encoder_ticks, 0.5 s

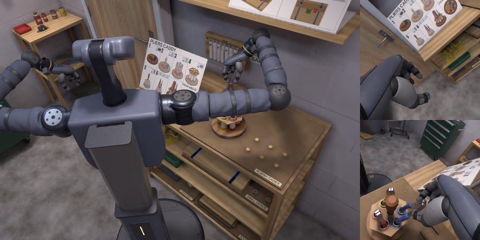R joints 86 95 -72 95 133 -101 -57, 328 -453 253, -26 10 -96, 31 95 1, 10, tips 15 29 124, 15 62 125, 7 45 62, -10 43 56, -22 42 51. L joints 120 84 -104 119 112 -67 -19, 427 297 252, 0 0 -100, -60 80 0, 20, tips 15 -22 125, 15 -72 125, 6 -44 74, -10 -40 66, -21 -39 59. Torso joints 715. Base. Camera -648 -220 1004, 71 1 -70, -7 -99 -9
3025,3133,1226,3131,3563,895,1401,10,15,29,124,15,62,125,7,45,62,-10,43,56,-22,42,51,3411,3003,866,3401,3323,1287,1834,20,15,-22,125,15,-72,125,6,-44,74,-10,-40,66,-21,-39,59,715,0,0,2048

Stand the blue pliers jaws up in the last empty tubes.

3059,3196,1111,3202,3553,961,1351,0,17,48,118,18,41,117,7,45,62,-10,44,56,-21,41,51,3406,3003,871,3400,3323,1286,1833,20,15,-22,125,15,-71,125,6,-44,75,-10,-40,66,-21,-39,59,715,0,0,2048
